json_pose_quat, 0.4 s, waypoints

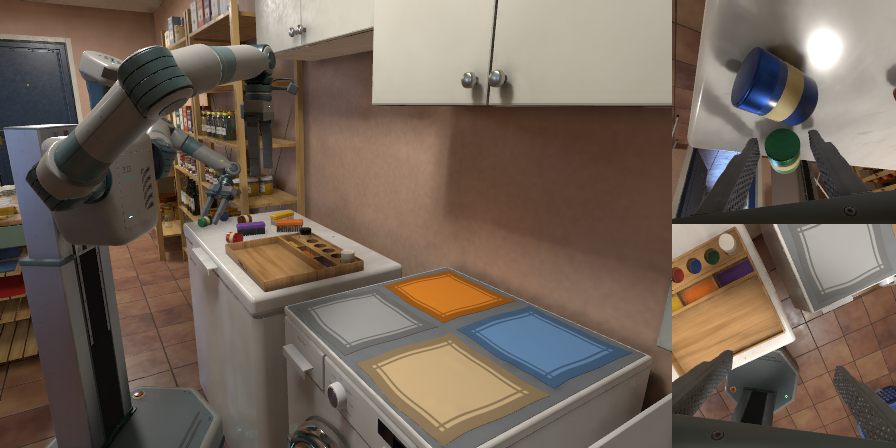R 513 -94 347, 0 0 -100, 0 -100 0, 128. L 114 566 22, -25 -62 -74, 93 -38 0, 63. Base. Camera 771 -1190 505, -6 96 -27, 100 6 0
{"right": {"position": [0.513, -0.094, 0.347], "rotation": [0.001, 1.000, 0.000, -0.001], "gripper": 0.128}, "left": {"position": [0.114, 0.566, 0.022], "rotation": [0.200, 0.774, 0.521, -0.298], "gripper": 0.063}, "base": [0.000, 0.000, 0.000]}

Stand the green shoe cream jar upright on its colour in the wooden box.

{"right": {"rotation": [0.000, 1.000, 0.000, -0.001]}, "left": {"rotation": [0.200, 0.774, 0.522, -0.299], "gripper": 0.055}}
